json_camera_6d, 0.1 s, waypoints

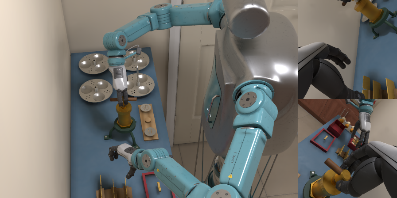R -97 2 1628, 3 72 69, 5 69 -72, 20, tips 15 27 124, 25 63 125, 6 62 124. L -94 232 1494, -31 65 69, 61 70 -38, 69, tips 15 -5 125, 24 -89 125, 6 -89 125. Base. Camera 1386, 0 -70 -72
{"right": {"position": [-0.097, 0.002, 1.628], "rotation": [0.998, -0.053, 0.018, 0.050, 0.692, -0.720], "gripper": 0.020, "thumb": [0.015, 0.027, 0.124], "index": [0.025, 0.063, 0.125], "middle": [0.006, 0.062, 0.124]}, "left": {"position": [-0.094, 0.232, 1.494], "rotation": [0.731, -0.301, 0.612, 0.606, 0.699, -0.380], "gripper": 0.069, "thumb": [0.015, -0.005, 0.125], "index": [0.024, -0.089, 0.125], "middle": [0.006, -0.089, 0.125]}, "base": [0.000, 0.000, 0.000]}

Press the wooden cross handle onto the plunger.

{"right": {"position": [-0.097, -0.009, 1.619], "rotation": [0.998, -0.053, 0.017, 0.049, 0.691, -0.721], "gripper": 0.037, "thumb": [0.015, 0.019, 0.124], "index": [0.024, 0.074, 0.125], "middle": [0.006, 0.074, 0.124]}, "left": {"position": [-0.094, 0.232, 1.494], "rotation": [0.739, -0.297, 0.605, 0.600, 0.700, -0.388], "gripper": 0.070, "thumb": [0.016, -0.004, 0.125], "index": [0.024, -0.089, 0.125], "middle": [0.006, -0.089, 0.125]}, "base": [-0.001, 0.000, 0.000]}
